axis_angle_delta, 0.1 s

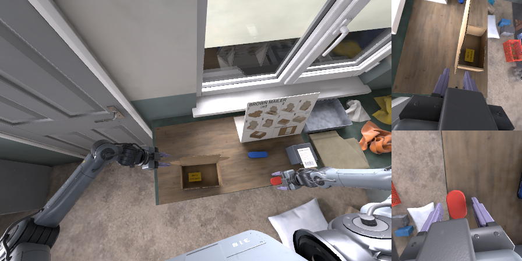R 109 -499 29, 5 23 -97, 100 -2 5, 69. L 375 88 229, -13 -56 -82, -98 20 1, 36. Base. Head -17 69. Camera 213 -16 964, 35 -10 -93, -29 -96 0

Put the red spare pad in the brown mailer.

right position: 0.0 0.0 0.0; rotation: -0.93 0.36 0.10 0.1; gripper: 2.9
left position: 0.0 0.0 0.0
